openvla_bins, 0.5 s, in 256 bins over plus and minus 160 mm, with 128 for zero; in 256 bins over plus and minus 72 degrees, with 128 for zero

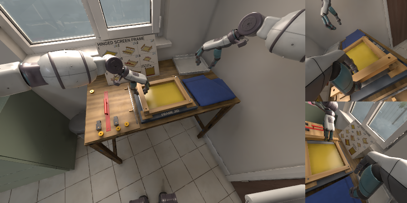R 314 -228 685, 0 60 80, -82 -46 34, 50, tips 22 23 153, 30 93 155, 6 93 154. L -76 -61 731, 1 60 80, -95 25 -17, 24, tips 22 -36 153, 30 -80 154, 6 -81 154. Base. Head -8 54. Camera 640, 0 -59 -80

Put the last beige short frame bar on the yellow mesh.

128 128 128 128 128 128 107 128 128 128 128 128 128 128 128 128 127 131 132 129 128 127 20 128 128 128 128 128 128 128 128 128 128 128 128 128 128
